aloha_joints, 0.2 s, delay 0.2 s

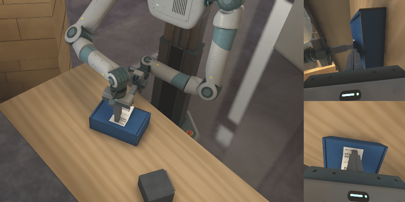R joints 52 13 -72 93 53 -98 63, 546 3 93, 0 0 -100, 14 -99 0, 0. L joints 16 12 -87 105 -60 -97 -3, 460 -8 105, 96 14 -24, -24 -4 -97, 0. Torso joints 868. Base. Camera 1376 526 1262, -63 -28 -72, -50 86 10
[0.277, 0.205, -1.515, 1.841, -1.048, -1.694, -0.047, 0.00, 0.899, 0.228, -1.256, 1.617, 0.918, -1.707, 1.094, 0.00, 0.868, 0.000, 0.000, 0.000]

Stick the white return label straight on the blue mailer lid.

[0.278, 0.204, -1.514, 1.842, -1.046, -1.694, -0.049, 0.11, 0.895, 0.228, -1.258, 1.611, 0.913, -1.699, 1.090, 0.00, 0.867, 0.000, 0.000, 0.000]
